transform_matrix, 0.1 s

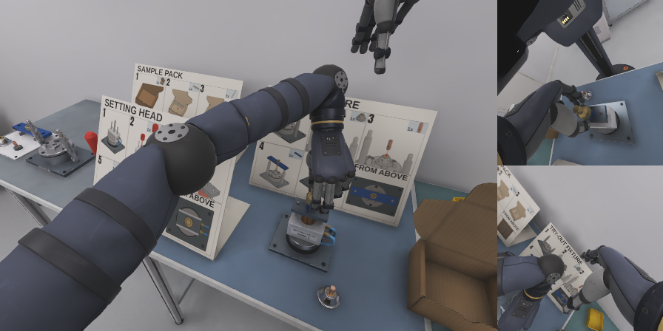R 586 -173 411, 0 0 -100, 100 0 0, 96, tips 15 -12 123, 21 106 124, 4 106 125, -13 107 122, -28 104 102. L 485 -111 161, -1 -2 -100, 100 6 -1, 36, tips 15 -22 124, 24 -72 125, 6 -72 126, -10 -40 66, -22 -39 59. Base. Camera 135 4 530, 77 5 -64, 6 -100 0
right matrix: 0.000 1.000 -0.001 0.586 1.000 0.000 0.001 -0.173 0.001 -0.001 -1.000 0.411; gripper: 0.096; thumb: 0.015 -0.012 0.123; index: 0.021 0.106 0.124; middle: 0.004 0.106 0.125; ring: -0.013 0.107 0.122; little: -0.028 0.104 0.102
left matrix: -0.065 0.998 -0.010 0.485 0.998 0.065 -0.017 -0.111 -0.016 -0.011 -1.000 0.161; gripper: 0.036; thumb: 0.015 -0.022 0.124; index: 0.024 -0.072 0.125; middle: 0.006 -0.072 0.126; ring: -0.010 -0.040 0.066; little: -0.022 -0.039 0.059
base: 0.000 0.000 0.000

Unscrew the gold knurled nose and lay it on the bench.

right matrix: 0.000 1.000 0.000 0.586 1.000 0.000 0.000 -0.172 0.000 0.000 -1.000 0.411
left matrix: 0.008 1.000 -0.001 0.486 1.000 -0.008 -0.005 -0.109 -0.005 -0.001 -1.000 0.162; gripper: 0.035; middle: 0.006 -0.072 0.125; ring: -0.010 -0.040 0.065; little: -0.021 -0.039 0.059
